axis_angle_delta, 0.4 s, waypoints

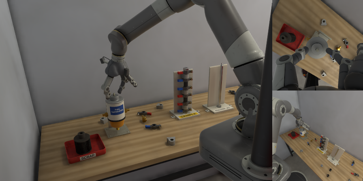R 654 236 234, 25 9 -97, 37 -93 1, 57, tips 0 -42 176, 30 123 158, 0 39 178, -30 124 158. Camera -330 645 642, 82 -44 -36, -49 -87 -6

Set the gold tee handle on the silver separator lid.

position: 0.3 -1.8 4.9; gripper: 5.4; thumb: 0.0 0.4 0.0; index: 0.0 0.2 -0.1; middle: 0.0 -0.2 0.0; ring: 0.0 0.0 0.0
